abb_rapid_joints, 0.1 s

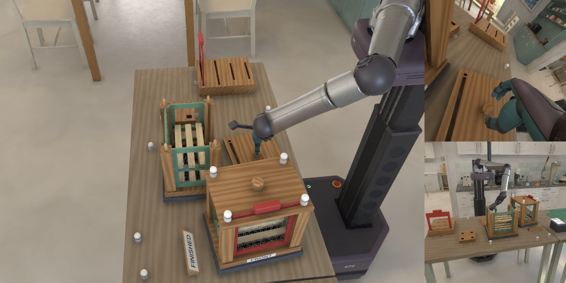R joints -56 97 -46 79 39 51 115, 465 73 896, 0 0 -100, -27 -96 0, 45, tips 15 17 125, 24 76 126, 6 77 125, -10 40 66, -22 39 59. Torso joints 978. Base. Camera 738 1017 1915, -8 -69 -72, -99 11 0
MoveAbsJ [-56.3,97.1,-45.9,78.7,39.4,50.9,114.8], vmax, fine, tool0;
g_MoveTo 44.5;
Set_thumb [14.6,16.9,124.5];
Set_index [23.8,76.3,125.6];
Set_middle [6.3,76.6,125.4];
Set_ring [-9.5,39.8,66.0];
Set_little [-21.6,39.4,59.3];
Set_torso [978.0];
Set_base [0.0,0.0,0.0];

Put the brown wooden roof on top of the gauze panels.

MoveAbsJ [-55.7,100.9,-45.4,74.9,39.6,50.6,117.3], vmax, fine, tool0;
g_MoveTo 44.4;
Set_thumb [14.7,17.0,124.5];
Set_index [24.1,76.4,125.6];
Set_middle [6.2,76.1,125.7];
Set_ring [-9.5,39.9,65.5];
Set_little [-21.5,39.5,59.3];
Set_base [0.2,-0.2,0.0];
